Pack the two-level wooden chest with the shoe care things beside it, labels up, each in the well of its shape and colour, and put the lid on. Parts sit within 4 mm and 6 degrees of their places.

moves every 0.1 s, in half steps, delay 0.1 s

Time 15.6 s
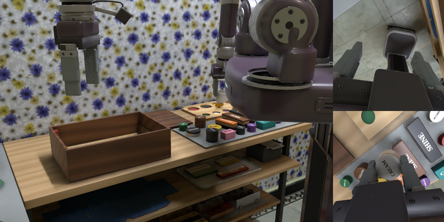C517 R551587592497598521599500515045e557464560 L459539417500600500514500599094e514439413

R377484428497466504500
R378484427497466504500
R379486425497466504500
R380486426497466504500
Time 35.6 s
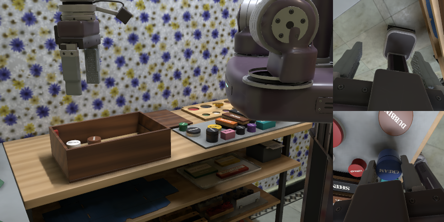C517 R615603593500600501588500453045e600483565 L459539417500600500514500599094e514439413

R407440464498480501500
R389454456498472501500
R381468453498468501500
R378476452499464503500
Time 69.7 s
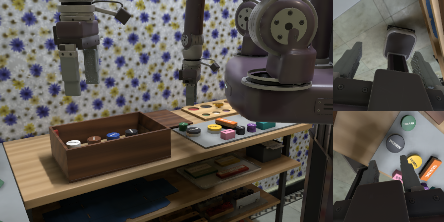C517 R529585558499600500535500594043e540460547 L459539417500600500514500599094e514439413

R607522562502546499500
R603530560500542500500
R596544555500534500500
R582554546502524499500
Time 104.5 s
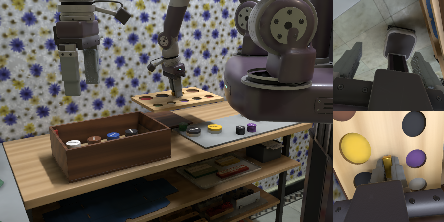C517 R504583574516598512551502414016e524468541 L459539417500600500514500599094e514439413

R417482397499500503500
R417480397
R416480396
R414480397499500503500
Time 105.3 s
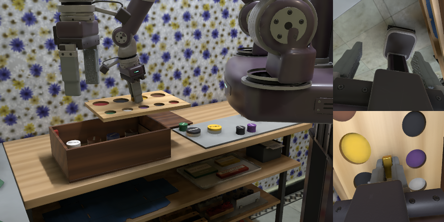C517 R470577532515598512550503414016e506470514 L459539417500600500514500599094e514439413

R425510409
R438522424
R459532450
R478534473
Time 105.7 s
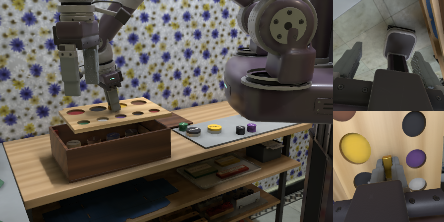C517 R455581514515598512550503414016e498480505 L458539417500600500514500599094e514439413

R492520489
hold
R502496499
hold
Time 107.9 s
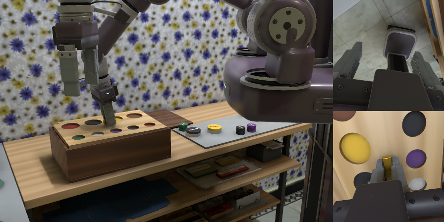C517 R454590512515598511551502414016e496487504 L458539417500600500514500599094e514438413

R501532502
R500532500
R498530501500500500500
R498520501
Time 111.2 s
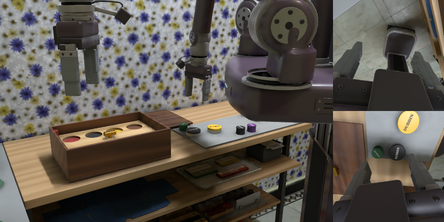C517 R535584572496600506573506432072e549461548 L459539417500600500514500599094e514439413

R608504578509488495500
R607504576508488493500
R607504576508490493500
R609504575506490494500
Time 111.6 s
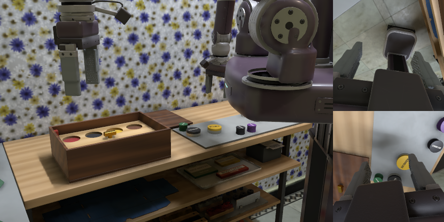C517 R557585589498599510579508439072e563465556 L459539417500600500514500599094e514439413

R609506575505490493500
R609510575502490492500
R606516574502490492500
R606522572503492494500
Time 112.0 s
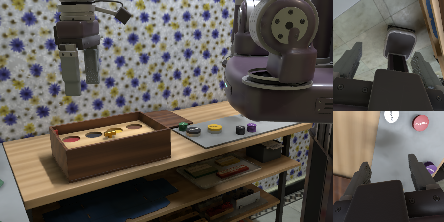C517 R580587605501599512584506446072e577472563 L459539417500600500514500599094e514439413

R598532567501494493500
R589548559499494489500
R568554545500496491500
R538552525502498495500
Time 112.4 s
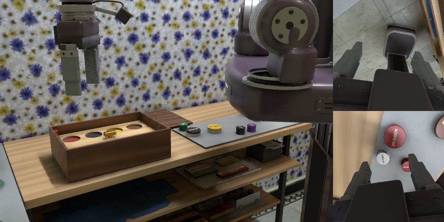C517 R601597620505599511587501450072e586487571 L459539417500600500514500599094e514439413

R518538508
R505516502
R502502499
hold
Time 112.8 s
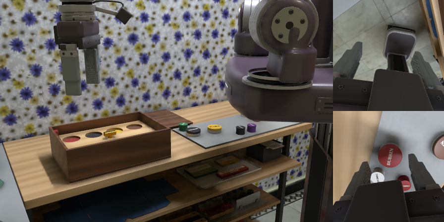C517 R604602622507599512587500451072e587492572 L459539417500600500514500599094e514439413

hold
R503522496
R504544495
R505548497
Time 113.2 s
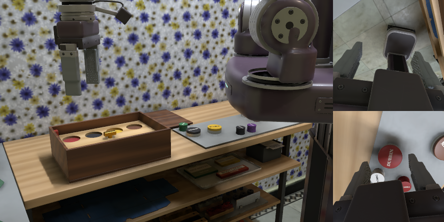C517 R604606622507599512587500451072e588496573 L459539417500600500514500599094e514439413

R504540498
R501526497
R499514498
hold
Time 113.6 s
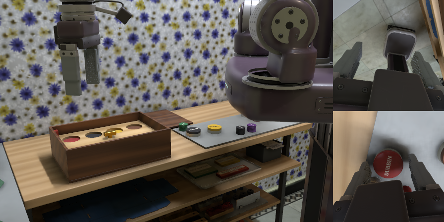C517 R604614622507599512587500451072e588502574 L459539417500600500514500599094e514439413

hold
hold
R502498499500500500469
hold
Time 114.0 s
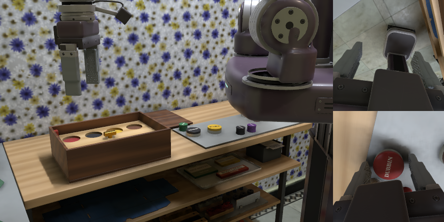C517 R604614622507599512587500451070e588502574 L459539417500600500514500599094e514439413

R501498497
hold
hold
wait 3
R498498496
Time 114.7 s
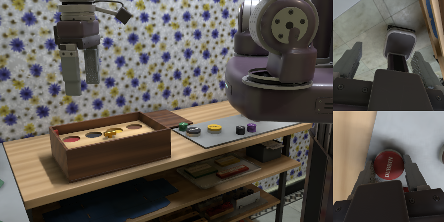C517 R604614621507599512587500451055e588502574 L459539417500600500514500599094e514439413

hold
hold
hold
R499476498
R495454496
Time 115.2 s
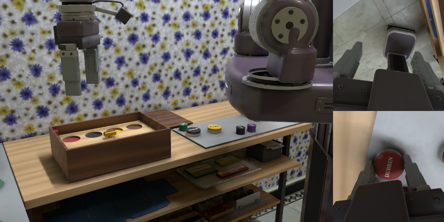C517 R604613621507599512587500451055e588500573 L459539417500600500514500599094e514439413

R472440481501494502500
R444434464500488504500
R421440452500482504500
R404454441499476503500
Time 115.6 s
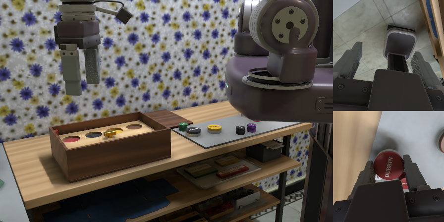C517 R596601617505599514590502456055e582485569 L459539417500600500514500599094e514439413

R394468435498472501500
R393474433498470501500
R392480431498468501500
R392484431498464501500
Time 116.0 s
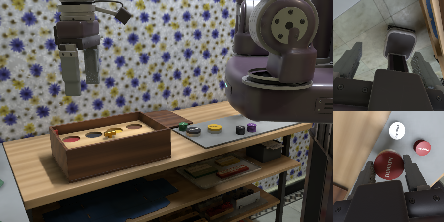C517 R573594603502599515597502476055e569474563 L459539417500600500514500599094e514439413

R390486432499462503500
R390486432499462503500
R389486431498462501500
R387484432498460501500
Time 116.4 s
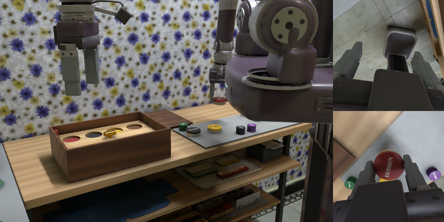C517 R550592589498599514600502504055e554469557 L459539417500600500514500599094e514439413

R387484430498458501500
R387486430499458503500
R388486429499458503500
R387486430500456500500
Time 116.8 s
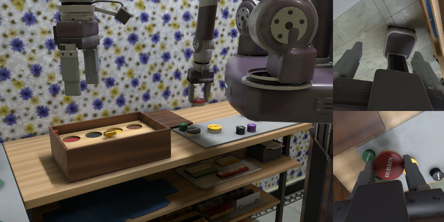C517 R526589574493599512594502534055e539465548 L459539417500600500514500599094e514439413

R387484430500456500500
R386484428499456503500
R386486425499456503500
R389486426498458501500
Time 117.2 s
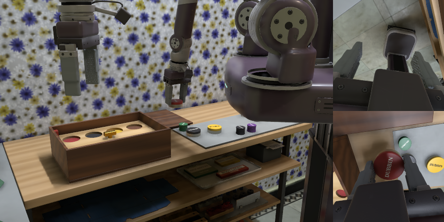C517 R502586560490599510578502562055e526464536 L459539417500600500514500599094e514439413

R388486429498458501500
R389486431499458503500
R391486430499458503500
R391484430501460502500
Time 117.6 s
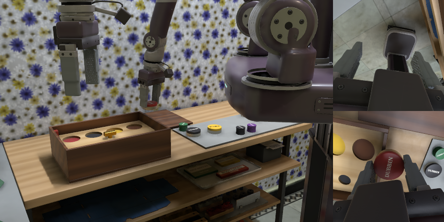C517 R478583545488599507556501583055e515466525 L459539417500600500514500599094e514439413

R390484432501462502500
R390486432501462502500
R392488431501464502500
R392492431501466502500
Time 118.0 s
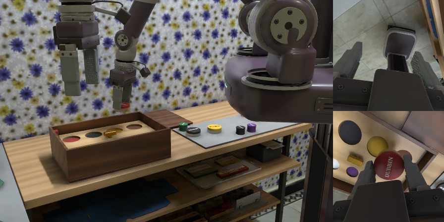C517 R454581530487599505530500595055e505472516 L459539417500600500514500599094e514439413

R390498432501468502500
R392506431499470503500
R399522436499474503500
R414538447499480503500
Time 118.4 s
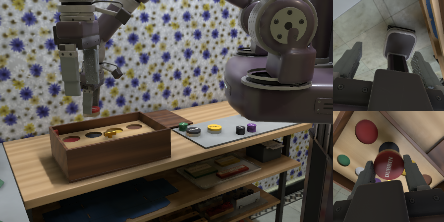C517 R431581516486599502508499600054e494487509 L459539417500600500514500599094e514439413

R444546464499488503500
R473544480500494504500
R492526493500496504500
R499508498
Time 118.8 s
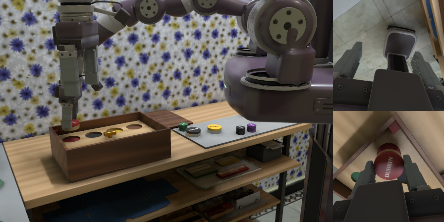C517 R420591509486599501500499600054e490501506 L458539417500600500514500599094e514438413

hold
hold
R503498501
hold
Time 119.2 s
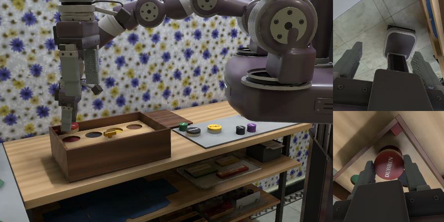C517 R420591509485599501499499600054e490501506 L458539417500600500514500599094e514439413

R503504501
R504516503
R504526503
R504530503
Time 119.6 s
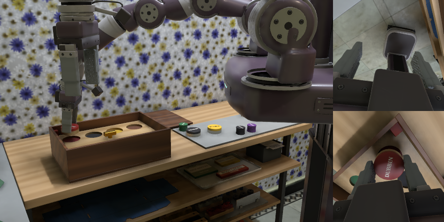C517 R420594510485599501499499600054e490504506 L459539417500600500514500599094e514439413

R503528501
R503520501
R503512501
R502504499
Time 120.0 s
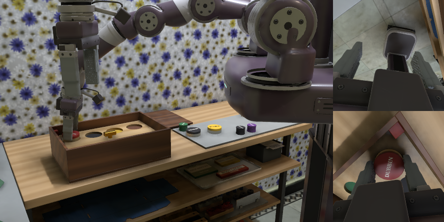C517 R420600510485599501499499600054e490509506 L458539417500600500514500599094e514439413

R502502499
hold
hold
R503500501500500500510
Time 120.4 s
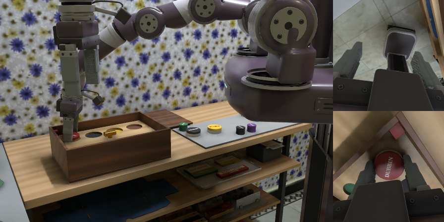C517 R420600510485599501499499600054e490509506 L459539417500600500514500599094e514439413

R503500501500500500509
hold
hold
R504484500
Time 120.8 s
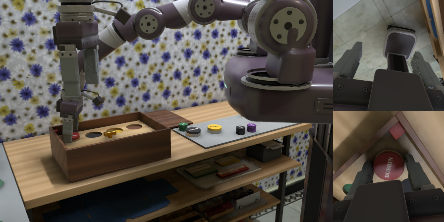C517 R420600510485599501499499600063e490510506 L458539417500600500514500599094e514439413

R507460501
R520432507499504498500
R539410517499506498500
R564410529499510498500
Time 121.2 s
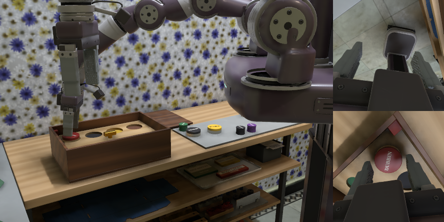C517 R423590511485599501501499600063e492494507 L458539417500600500514500599094e514439413

R593428541500516496500
R612454551499520494509
R620476553498524492500
R621494555498526492500
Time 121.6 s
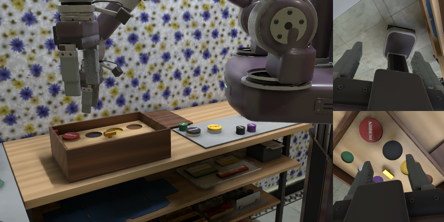C517 R443577520486599502513500599072e503472513 L459539417500600500514500599094e514439413

R622508557498528492500
R624514556498530492500
R625516553500530491500
R625516553500530491500e547488536 Le499500503
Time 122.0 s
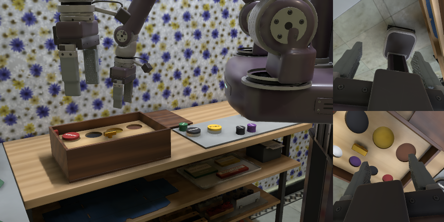C517 R468579532491600502534501594072e514464520 L459539417500600500514500599094e514439413

R623518554498530492500
R623520554498530492500
R620522553499530494500
R619526551499528494500
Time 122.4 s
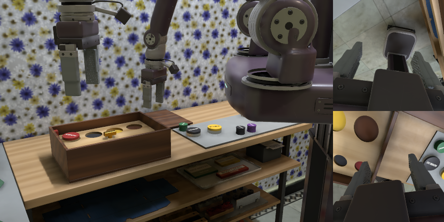C517 R494583544496600502554501584072e524463530 L459539417500600500514500599094e514439413

R619534551499524494500
R610546547499520494500
R598558542500516496500
R574562530501512497500
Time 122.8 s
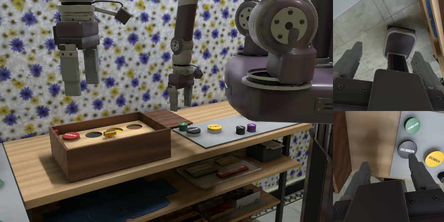C517 R521594556499600500568500573072e532469543 L459539417500600500514500599094e514439413

R544558517499508498500
R520540507e508540514 Le498500501
R507516501
hold
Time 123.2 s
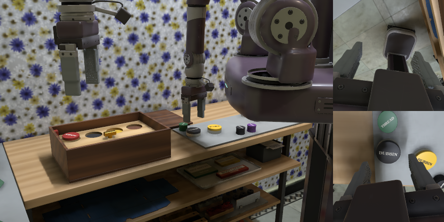C517 R526603559500600499571500571072e534477548 L458539417500600500514500599094e514439413

R504498498
hold
R500512500
R497534499e494536501 Le499500498
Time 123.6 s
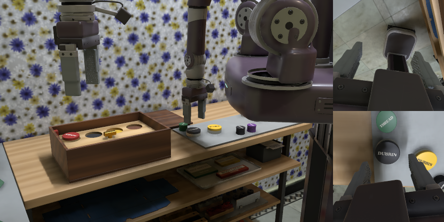C517 R526603559500600500571500571072e534478548 L459539417500600500514500599094e514439413

R497546499e496548497 Le498500501
R499544498e500546496 Le498500501
R501534497e502536495 Le498500501
R502520499e501522497
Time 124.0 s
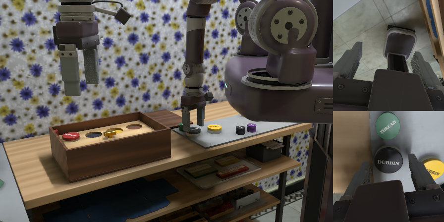C517 R526613559500600499571500571072e534488548 L459539417500600500514500599094e514438413

R502508499e503510496 Le500500500
hold
hold
hold
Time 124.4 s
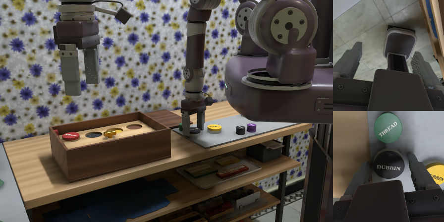C517 R526615558500600500571500571072e534489548 L459539417500600500514500599094e514438413

R502498499500500500469
hold
hold
hold
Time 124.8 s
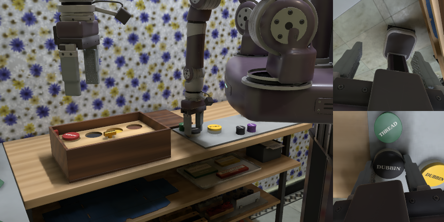C517 R526615558500600500571500571055e534489548 L459539417500600500514500599094e514438413

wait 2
R502476499
R496452497
R480428488500498500500
R459412479500494500500
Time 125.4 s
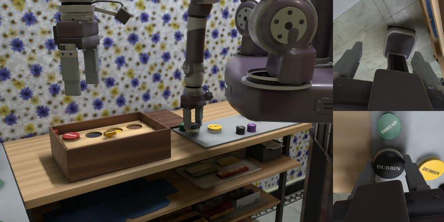C517 R524606558500600500570500571055e534481544 L459539417500600500514500599094e514438413

R432412467500490500500
R411424458499486498500
R397438454497482499500
R389448451496480502500
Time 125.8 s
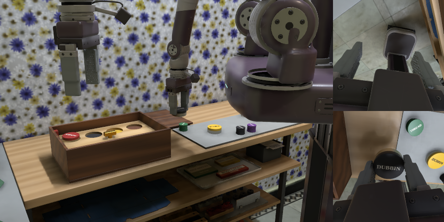C517 R503588548501600501561499579055e528468532 L458539417500600500514500599094e514438413

R387456448496480502500
R386462446498478501500
R384466447499476503500
R383468448499476503500
